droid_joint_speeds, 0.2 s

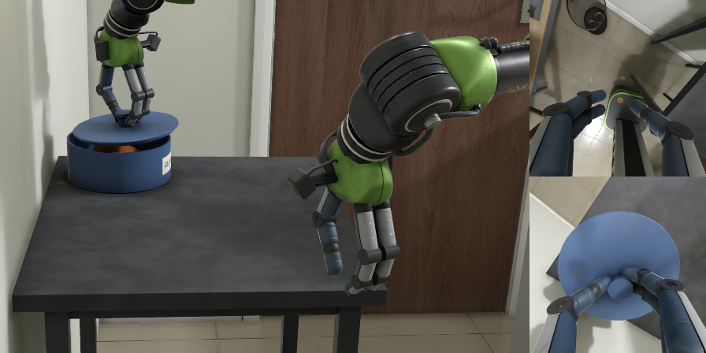R joints 19 18 66 -27 -60 -132, 565 -428 110, -8 6 -100, -51 86 9, 17, tips 0 -17 144, 12 14 144, -12 21 146. L joints 13 1 87 40 -92 86, 472 238 112, 0 0 -100, 15 -99 0, 33, tips 0 26 145, 12 -24 146, -12 -24 147. Torso joints 813. Base. Camera 887 1009 523, -35 -87 -33, -93 36 4

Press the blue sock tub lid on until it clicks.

[-0.01, 0.13, -0.24, -0.03, 0.10, 0.07, 0.98, 0.000, 0.000, 0.000, 0.000, 0.000, 0.000, 0.000, 0.000, 0.000, 0.00, 0.00, 0.00, 0.00, 0.00, 0.00, 0.73, 0.000, 0.000, 0.000, 0.000, 0.000, 0.000, 0.000, 0.000, 0.000, 0.000, 0.000, 0.000, 0.00]
